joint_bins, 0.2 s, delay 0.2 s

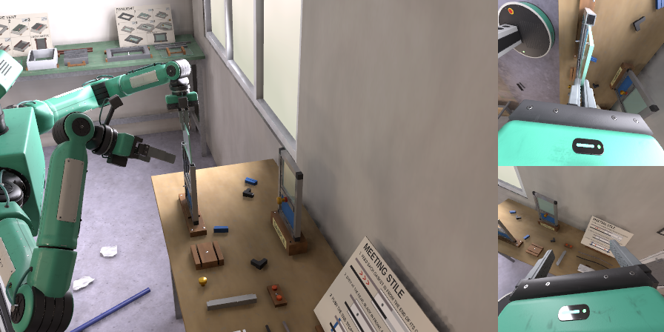R joints 74 73 -17 128 -95 94 11, 472 -368 635, 83 17 -54, 41 -84 36, 110. L joints 82 49 -62 91 95 -101 132, 631 279 394, 2 -26 -97, 100 -1 2, 4. Torso joints 779. Base. Camera 390 -1505 1253, 23 84 -50, 96 -27 -1

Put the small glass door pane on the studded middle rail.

128 128 128 128 128 128 128 255 123 127 126 128 125 131 127 0 128 128 128 128
